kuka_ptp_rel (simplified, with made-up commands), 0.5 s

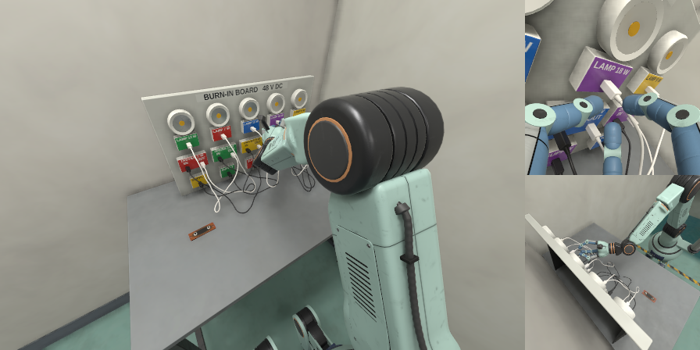R joints 11 13 107 45 -49 59, 629 -249 1040, 74 -67 -3, -67 -74 3, 22, tips 0 -18 145, 17 10 146, -17 10 146. Torso joints 87. Base. Head -31 39. Camera 75 165 1344, 66 -41 -63, -52 -85 0

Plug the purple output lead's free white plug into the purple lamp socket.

PTP_REL {A1 0.03, A2 -4.73, A3 3.11, A4 4.97, A5 5.23, A6 -7.49}
GRIP(26.2)
SET_thumb({thumb_x 0.0, thumb_y -2.3, thumb_z 0.6})
SET_middle({middle_x -0.9, middle_y 0.2, middle_z -0.1})
